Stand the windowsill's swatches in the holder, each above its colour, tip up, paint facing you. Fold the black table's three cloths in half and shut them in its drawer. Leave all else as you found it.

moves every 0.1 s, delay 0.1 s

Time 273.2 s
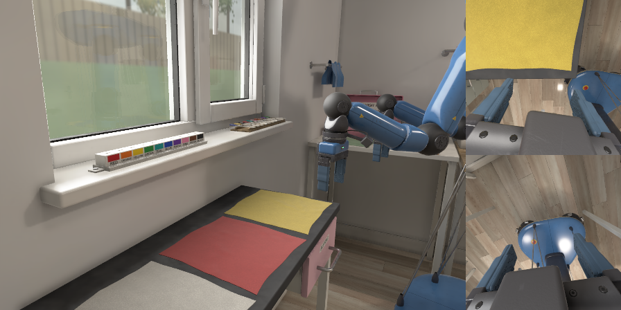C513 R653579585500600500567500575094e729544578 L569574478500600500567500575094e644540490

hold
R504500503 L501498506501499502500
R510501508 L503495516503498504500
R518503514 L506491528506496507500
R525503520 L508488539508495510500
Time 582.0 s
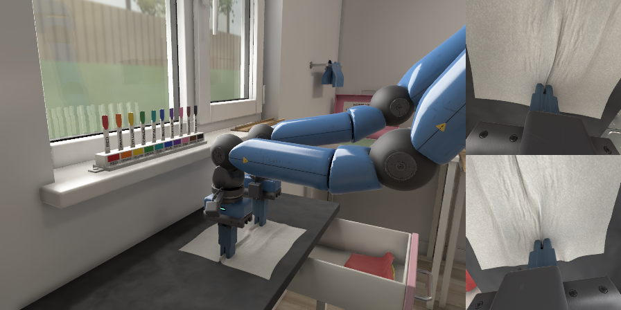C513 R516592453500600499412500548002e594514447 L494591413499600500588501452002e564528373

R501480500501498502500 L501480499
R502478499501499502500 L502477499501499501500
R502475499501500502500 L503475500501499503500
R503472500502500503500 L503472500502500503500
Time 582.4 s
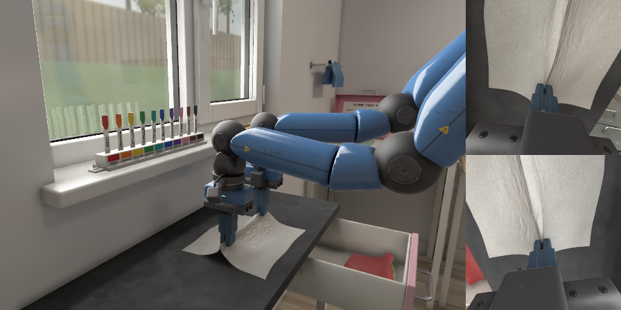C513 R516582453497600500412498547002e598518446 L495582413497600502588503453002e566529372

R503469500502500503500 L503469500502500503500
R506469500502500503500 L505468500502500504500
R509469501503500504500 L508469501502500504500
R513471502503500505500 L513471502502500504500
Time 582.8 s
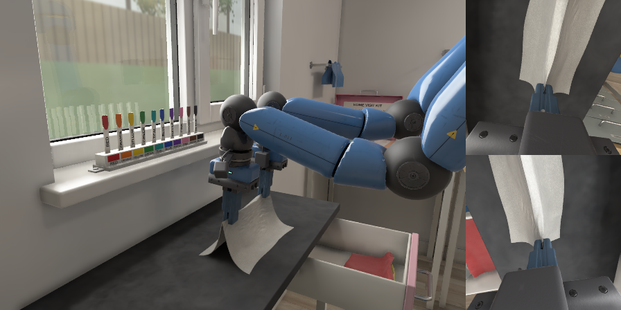C513 R518569453492600504412491547002e603522445 L497569413491599505588510453002e568531370

R516474503502500505500 L517474503502500505500
R521483504502499504500 L523483503502499504500
R525491506502498503500 L528491504502498503500
R528497507501497502500 L532497505501497502500
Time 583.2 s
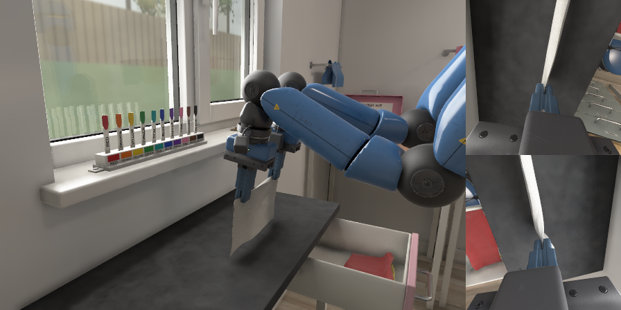C513 R526559454485599507412483545002e612529445 L505559415485599508588517455002e576534369

R529500507501497502500 L533500505501497502500
R528501506501497502500 L532501505501497502500
R528500506501497502500 L532500504501497502500
R528500506501498502500 L532500504501498502500
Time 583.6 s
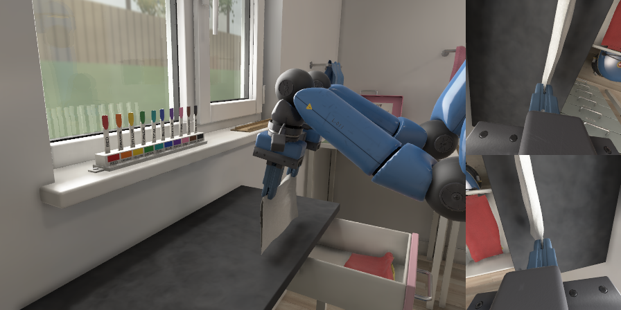C513 R539559457481598507411480541002e624535446 L520559417481598508589521459002e586538365

R528500506502498502500 L532500504501498503500
R528500506502497502500 L531500505501497503500
R527501506501497502500 L530500505501497502500
R524501506501497502500 L528501504501498501500
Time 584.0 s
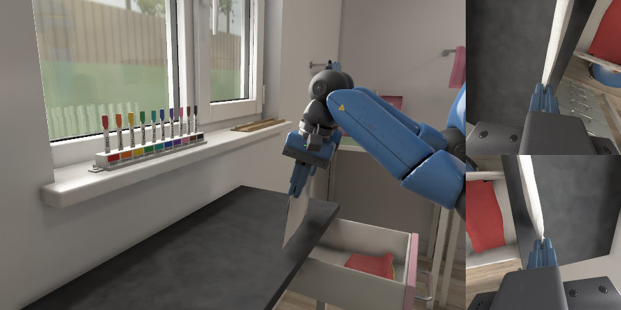C513 R551559460477597509410476537002e637539445 L534559419476597509589526463002e595540360

R522501505501497502500 L526501503501497501500
R521501504500497501500 L526501502501497501500
R521501504500497501500 L526501502501497501500
R521501504501497501500 L525501503501497501500
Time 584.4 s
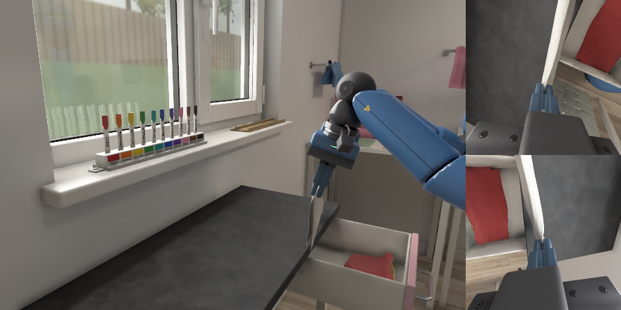C513 R561559462474596508409473533002e647541444 L546559420474596509590528467002e600541356

R521501504501497501500 L526501503500497501500
R521500504501497502500 L526500502500497502500
R521500504500497502500 L526501502501497501500
R521501504500497501500 L525501503501497501500
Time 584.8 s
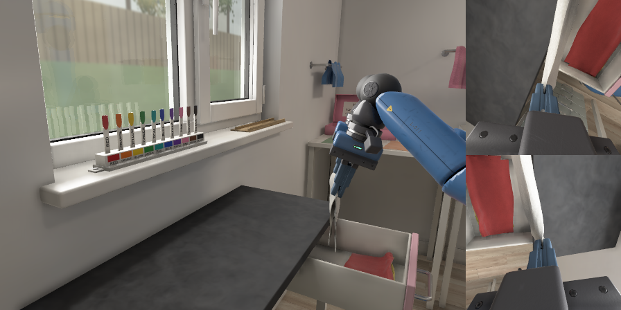C513 R571559464472596508409471528002e657542442 L557559421471595509591530472002e604542352

R520501504501497501500 L524501502500497501500
R518501503501498501500 L521501502500498501500
R515501503500498501500 L517501502500498501500
R510500502 L513500501
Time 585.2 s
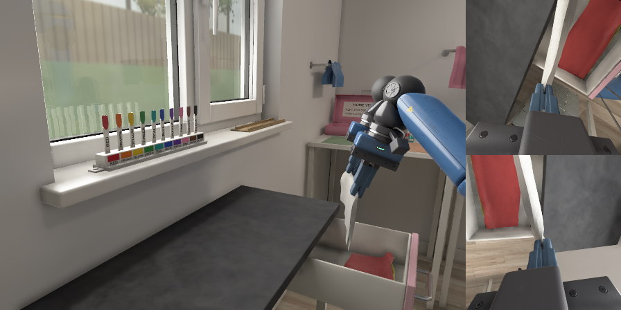C513 R579560466470595507408469524002e665541440 L567560423469595508591532476002e605542350

R506500501501499500500 L509500501501499500500
R503500500
L501500500
R500500500
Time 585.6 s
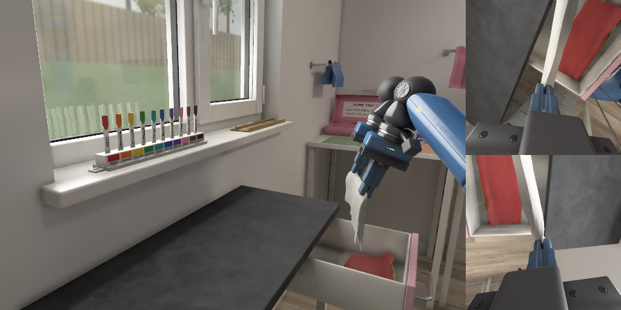C513 R582560466469595508408468523002e667541439 L570560423468595508592533477002e605542349

hold
hold
hold
hold
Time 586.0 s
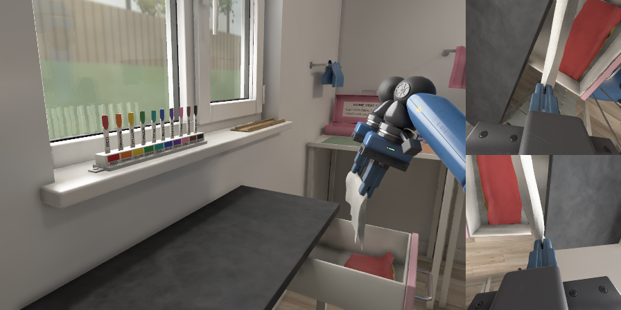C513 R582560466469595508408469523002e667541439 L570560423468595508592533477002e605542349

hold
hold
hold
hold
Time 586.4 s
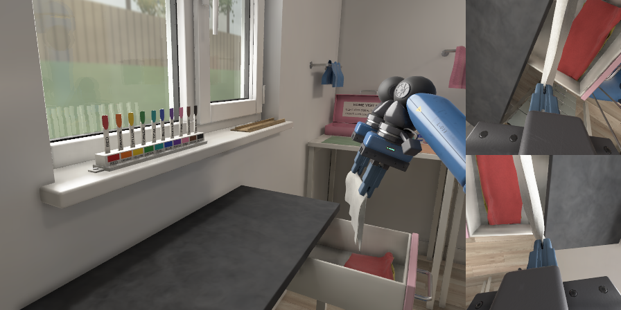C513 R582560466469595508408469523002e667541439 L570560423468595508592533477002e605542349

hold
hold
hold
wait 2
R500506500 L500506500
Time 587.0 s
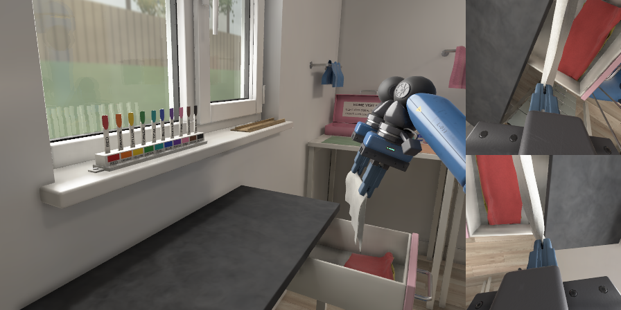C513 R582560466469595508408469523002e667541439 L570560423468595508592533477002e605542349

R500512500499500499500 L500512500499500499500
R500518500 L499518500499500498500
R499522501500500498500 L499521500499500497500
R499524501500499498500 L500524500500500497500
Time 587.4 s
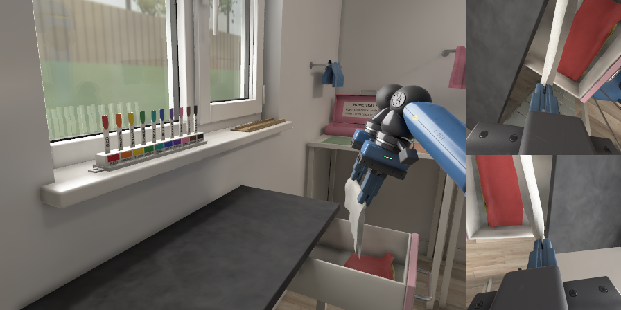C513 R581568467472596507407471523002e668541438 L570568423471596507593530477002e605542347

R498525500499499498500 L499525501500500497500
R498524501499501497500 L497524501499500498500
R498521502 L496521502499501498500
R498518502500502498500 L494518504499502497500
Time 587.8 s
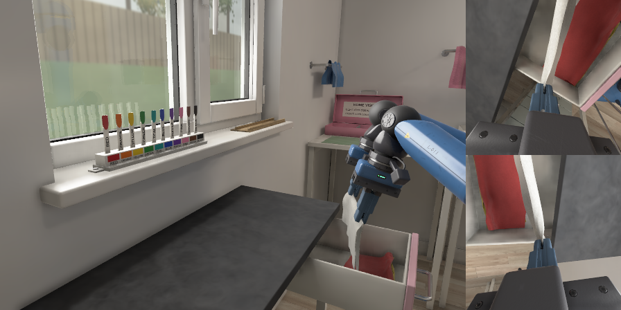C513 R580578467475597506406474524002e668541438 L569578424475597506594526476002e606542346

R497516503499503497500 L492515505499503497500
R496514504499504497500 L491514505500504497500
R496512504499504497500 L490512505500504497500
R496511503500504498500 L490511506500504498500
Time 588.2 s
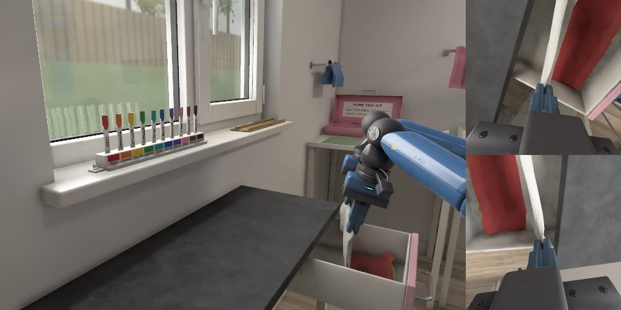C513 R579585469480598506407479530002e665541440 L565585426480598506593521470002e605542349

R496509503500505498500 L489510506499504499500
R496508503499505498500 L489509505499505499500
R496508503499504499500 L490508505500505498500
R496507503500504499500 L491507505500504499500
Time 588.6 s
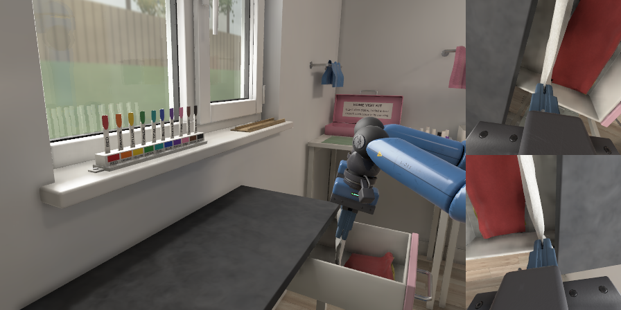C513 R577589470483598506409482536002e662542441 L560589428483598507591518464002e603542352

R497506502500503499500 L493505504500503499500
L496502502
hold
hold
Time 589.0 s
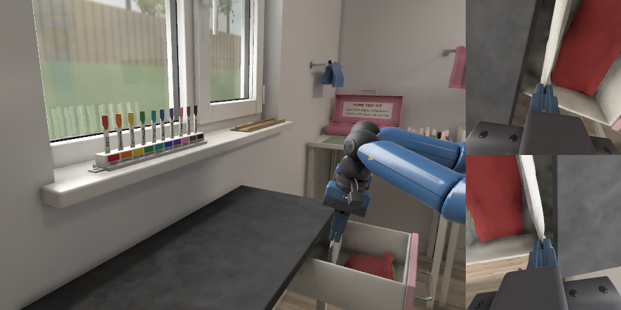C513 R576591470484598507409482539002e661542441 L558591429484598507590517461002e602541354

hold
hold
L500500500499500500500
hold
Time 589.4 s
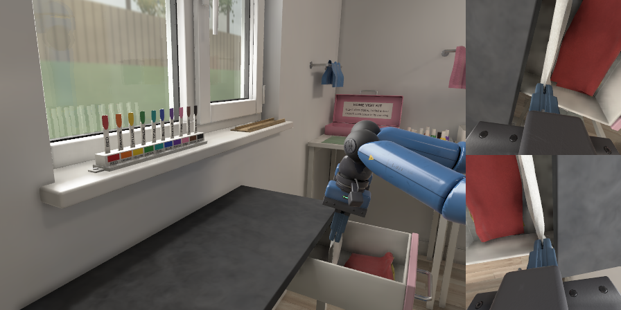C513 R576591470484598507409482538002e661542441 L558591429484598507590517461002e602541354

hold
hold
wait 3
R502505498500501500500 L502505498500501500500
R505511496500502499500 L505511497
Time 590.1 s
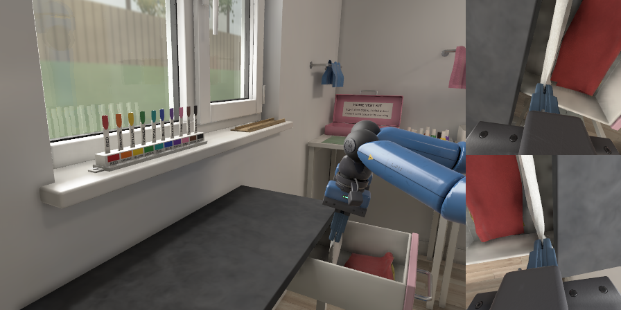C513 R576591470484598507409482539002e662542441 L558591429484598506590517461002e603541354

R508513494 L508513495501501500500
R510511493 L510511493
R512510493500501499500 L511510492500501499500
R513510492 L512510492
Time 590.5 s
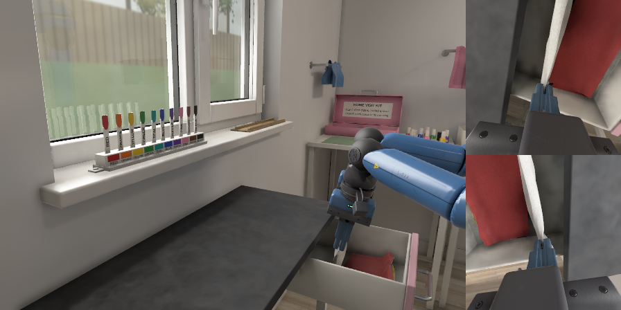C513 R580596468485599507410483540002e666541440 L562596427484598507590518460002e605542349

R513510491499501499500 L513510492499501498500
R513510491 L513510492
R514510492499500498500 L512510492499500498500
R514511492499501497500 L512511492499501498500
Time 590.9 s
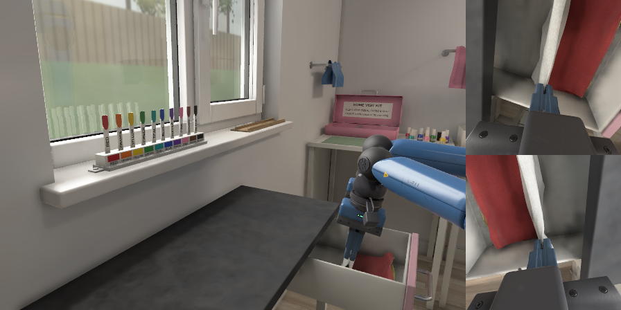C513 R586601464487599506410485541002e671541438 L568601423486599506590515459002e606542345

R513511492499501498500 L512511493499501498500
R513511492499501498500 L512511493499501497500
R512511492499501498500 L511511492499501497500
R512511492498501497500 L511511493499501498500
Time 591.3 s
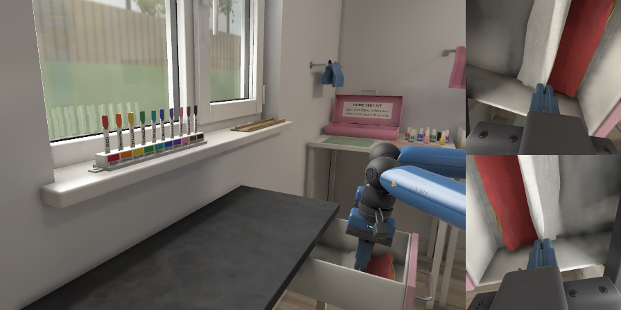C513 R592606460490599505410489543002e675540438 L573606420490599505590511457002e608541342

R512511493498501497500 L510511494499501498500
R511511493499501497500 L509511494499501497500
R510511493499501497500 L509511494498501497500
R510511494498501497500 L509511494498501497500
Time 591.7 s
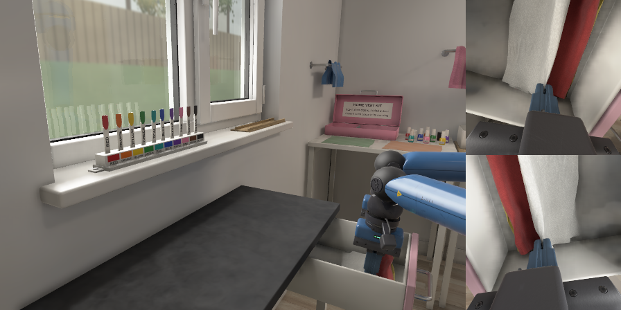C513 R597611457494600503411494544002e677540438 L577611417494600503590507456002e608541341

R510510495 L508510495499501497500
R509508495499501498500 L507508495499501498500
R507507495 L507507496499501498500
R505506496499500499500 L506506496
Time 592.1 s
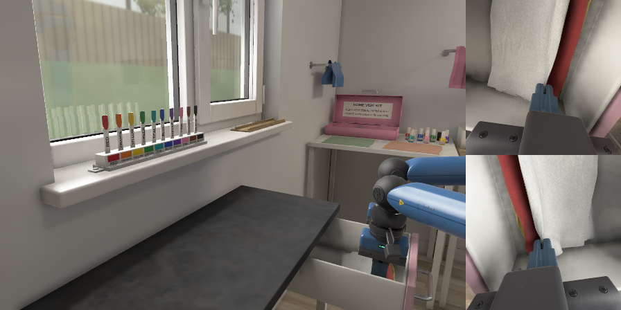C513 R601615455498600501411497546002e679539437 L581615415497600501589503455002e608541340

R503503498 L503503498500500499500
R501501499500500499500 L501501499
R500500500
hold
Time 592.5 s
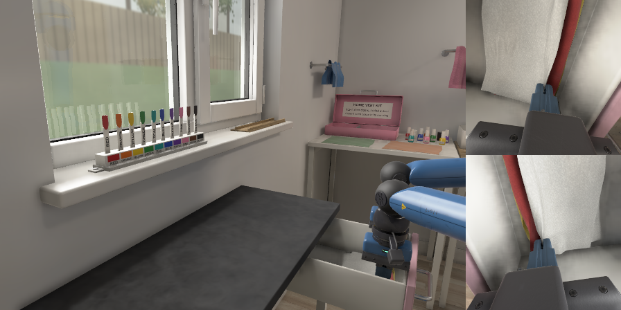C513 R602617454499600501411499545002e679539438 L582617414498600501589502455002e608541339

R500500500500500500528 L500499500500500500528
hold
hold
L500500500
hold
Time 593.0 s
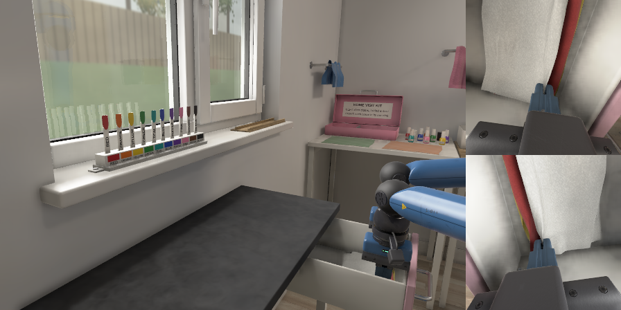C513 R602617454499600501411498545009e679539438 L582617414498600501589502455018e608541339

hold
hold
hold
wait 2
R500492500 L500493500
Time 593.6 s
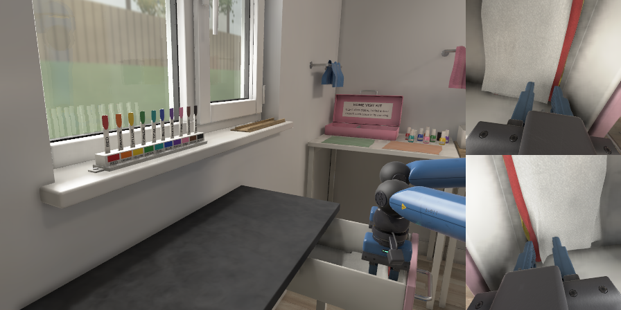C513 R602617454499600501411499545030e679539438 L582617414498600501589502455030e608541339

R500484500 L500484500
R500477500 L500477500
R501471499 L500472499499500500500
R502466499500500501500 L500467499
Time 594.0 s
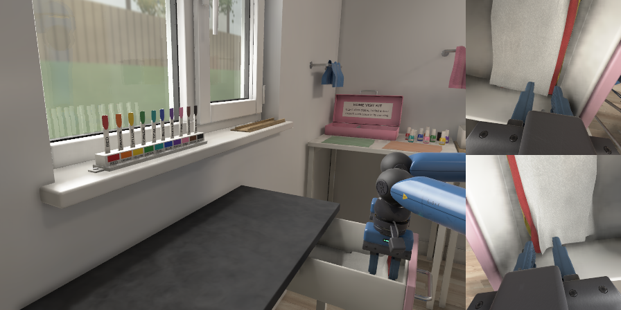C513 R602607454499600501411498545030e681539437 L582607414498600501589502455030e609541338

R502463498500501501500 L499463499500501501500
R502461498500502500500 L499461498500502501500
R503460497500503500500 L499460497500503501500
R503466497 L499466498
